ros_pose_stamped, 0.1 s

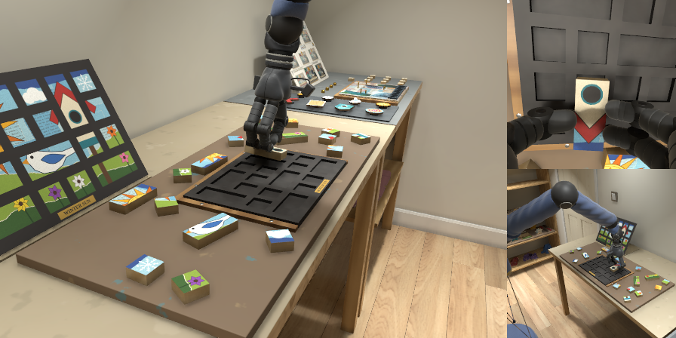R 482 -835 861, 11 8 -99, 49 86 12, 29, tips 0 -28 159, 15 24 161, -15 24 161. Base. Camera 594 104 1190, -8 -92 -38, -100 8 3
pose: {position: {x: 0.4816, y: -0.8349, z: 0.8612}, orientation: {x: 0.255, y: 0.964, z: 0.052, w: 0.046}}
gripper: {position: 0.0288}
thumb: {thumb_x: 0.0000, thumb_y: -0.0276, thumb_z: 0.1592}
index: {index_x: 0.0152, index_y: 0.0237, index_z: 0.1607}
middle: {middle_x: -0.0152, middle_y: 0.0237, middle_z: 0.1608}
base: {forward: 0.0000, left: 0.0000, turn_left: 0.000}

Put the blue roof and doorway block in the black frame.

pose: {position: {x: 0.4818, y: -0.8361, z: 0.8519}, orientation: {x: 0.254, y: 0.965, z: 0.050, w: 0.048}}
gripper: {position: 0.0138}
thumb: {thumb_x: 0.0000, thumb_y: -0.0217, thumb_z: 0.1567}
index: {index_x: 0.0152, index_y: 0.0189, index_z: 0.1590}
middle: {middle_x: -0.0152, middle_y: 0.0189, middle_z: 0.1590}
